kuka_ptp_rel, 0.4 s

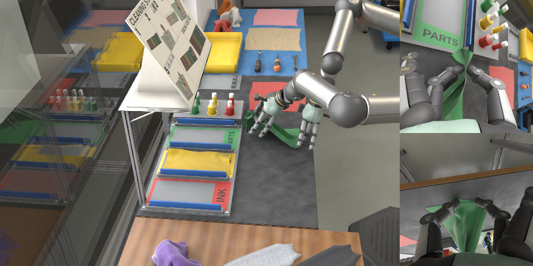R joints 111 2 -114 102 -54 0 92, 501 97 22, 24 19 -95, -17 97 15, 27, tips 0 -22 144, 23 102 129, 0 23 147, -23 103 129. L joints 106 41 -109 107 -44 -22 -98, 683 110 111, 66 -27 -70, 16 -86 49, 2, tips 0 9 144, 23 -89 139, 0 -11 145, -23 -89 139. Torso joints 604. Base. Camera 340 1568 1097, 30 -76 -58, -94 -33 -7

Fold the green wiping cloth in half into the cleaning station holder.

R: PTP_REL {A1 -0.01, A2 2.13, A3 -0.43, A4 1.54, A5 0.21, A6 -0.55, A7 -0.89}
R: GRIP(33.4)
R: SET_thumb({thumb_x 0.0, thumb_y -3.2, thumb_z 0.6})
L: PTP_REL {A1 -0.01, A2 0.01, A3 0.00, A4 -0.05, A5 0.01, A6 0.04, A7 -0.04}
L: GRIP(0.0)
